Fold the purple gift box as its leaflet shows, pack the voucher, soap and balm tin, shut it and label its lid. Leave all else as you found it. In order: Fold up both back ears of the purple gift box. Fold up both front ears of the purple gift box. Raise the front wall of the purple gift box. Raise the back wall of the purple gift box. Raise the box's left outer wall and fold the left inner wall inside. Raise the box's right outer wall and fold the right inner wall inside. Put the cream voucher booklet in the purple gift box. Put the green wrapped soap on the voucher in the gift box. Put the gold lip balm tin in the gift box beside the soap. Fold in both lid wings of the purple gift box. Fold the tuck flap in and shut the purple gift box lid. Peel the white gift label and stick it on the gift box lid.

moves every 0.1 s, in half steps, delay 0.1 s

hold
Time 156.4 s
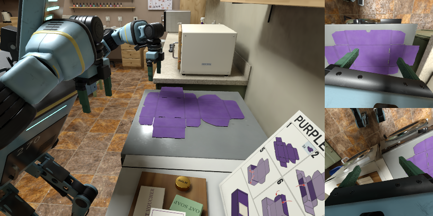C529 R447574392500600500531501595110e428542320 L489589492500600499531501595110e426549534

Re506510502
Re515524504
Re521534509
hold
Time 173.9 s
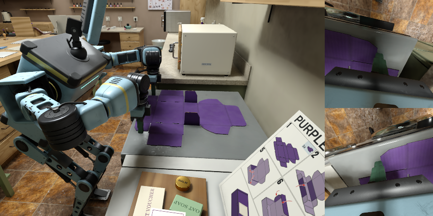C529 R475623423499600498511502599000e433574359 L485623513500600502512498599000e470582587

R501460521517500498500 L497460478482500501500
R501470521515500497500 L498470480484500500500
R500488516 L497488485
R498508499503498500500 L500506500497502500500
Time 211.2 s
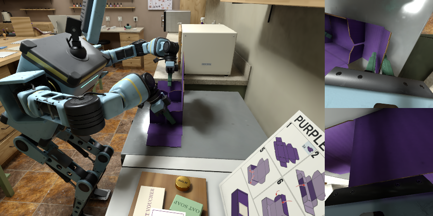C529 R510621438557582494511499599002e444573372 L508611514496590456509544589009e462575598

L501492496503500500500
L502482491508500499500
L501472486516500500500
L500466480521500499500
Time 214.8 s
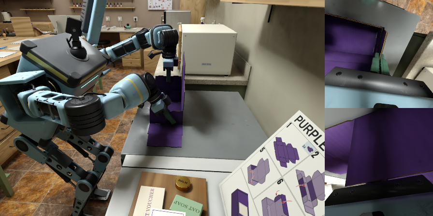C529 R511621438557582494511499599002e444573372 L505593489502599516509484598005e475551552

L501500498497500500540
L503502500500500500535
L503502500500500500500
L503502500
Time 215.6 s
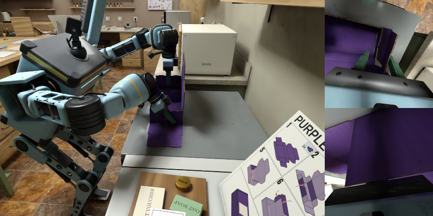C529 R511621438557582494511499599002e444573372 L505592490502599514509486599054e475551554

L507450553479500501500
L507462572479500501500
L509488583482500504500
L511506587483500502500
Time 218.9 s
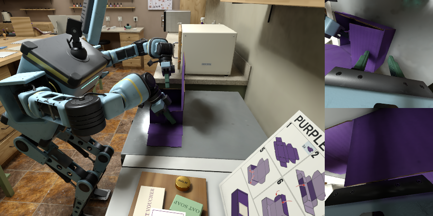C529 R511621438557582494512499599002e444573372 L505606490508584447507553585054e468570588

L501508476529496492500
L502510481530496491500
L503518490533496487500e516464447
L505526497534496486500e513466451
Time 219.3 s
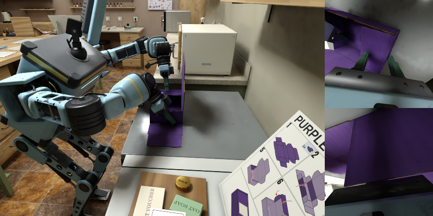C529 R511621438557582494512499599002e444573372 L504607485515593466508533594054e473563576

L510538497534496483500e514478450
L516548500532498479500e514488450
L522552502526498477500e511494460
L525552507522498479500
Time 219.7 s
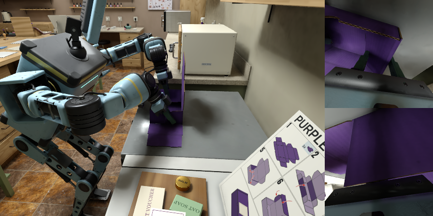C529 R511621438557582494512499599002e444573372 L506615485529595489509509599054e475559566

L518536506513498487500
hold
hold
hold
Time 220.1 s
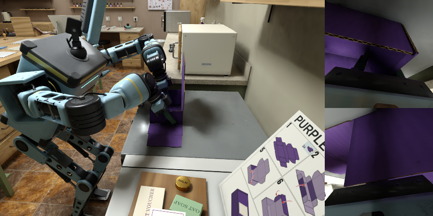C529 R511621438557582494512499599002e444573372 L509621486537593496508501600054e476560564

L504504518506500499460
L504504531508500499460
L504502524506500499460
hold
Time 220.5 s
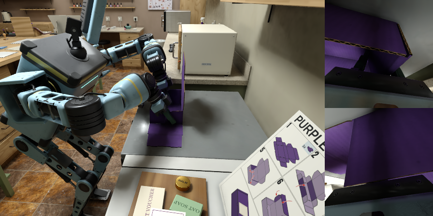C529 R511621438557582494511499599002e444573372 L509621489538593500508497600054e476560566

L503500502
L503500502500500500461
L504510508
L502522504
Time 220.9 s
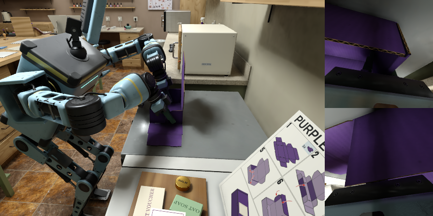C529 R510621438557582495511498599002e444573372 L509621490538593499508498600013e475560568

L501526496
L501532496
L501534496504500501497
L501532496506500502504
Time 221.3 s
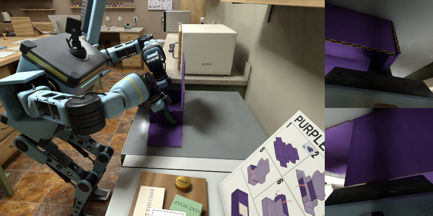C529 R510621438557582494512499599002e444573372 L509622491538592498509499600009e475561568

hold
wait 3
R500510500500500500512 L501528498
R497494500 L502526501
R486466499502498504500
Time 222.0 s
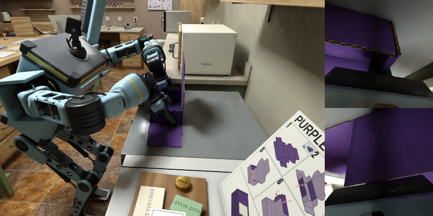C529 R510621438556583494512500599014e444573372 L509622491538592498509499600009e475561568

R472438496504496508500
R465430496503494512500
R466434491502494514500
R475450468501496518500
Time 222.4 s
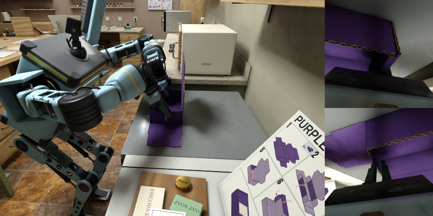C529 R504609438551586497508498600014e440566370 L509622491538592498509499600009e475561568

R483468441502498524500
R492488420502498530500
R496502411501498531500
R496520408499500530500e477506474
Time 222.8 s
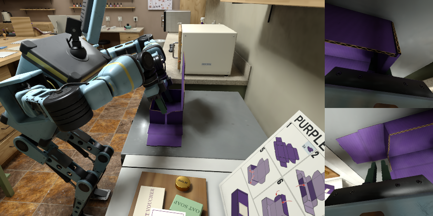C529 R500602424534594499507499600014e434565363 L509622491538592498509499600009e475561568

R496534411499500530500
R498546415501500528500
R497554419500500526500
R496558421499502524500
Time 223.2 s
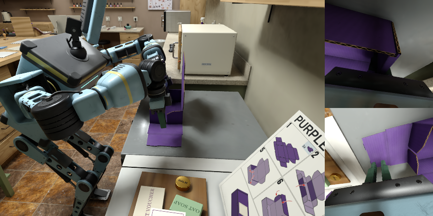C529 R499610405513599499506500600014e431569358 L509622491538592498509499600009e475561568

R497554426499502524500
R500534454
R502514484499500504500
hold
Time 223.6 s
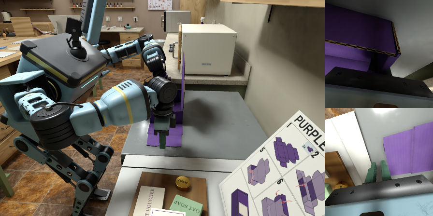C529 R498619393500600499507501600014e430573357 L509622491538592498509499600009e475561568

hold
hold
hold
R504502501
R507502501
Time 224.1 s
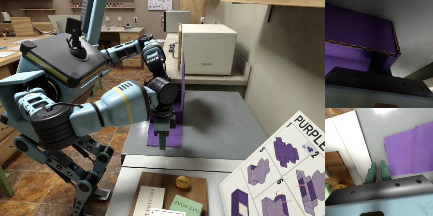C529 R498619393500600498507502600014e430573357 L509622491538592498509499600009e475561568

hold
R503504500
hold
hold
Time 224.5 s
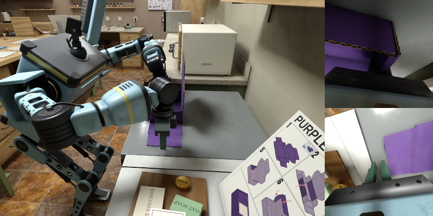C529 R498619393500600498507502600014e430573357 L509622491538592498509499600009e475561568

R506516502
R506530505499498502500
R506530505
R505522506
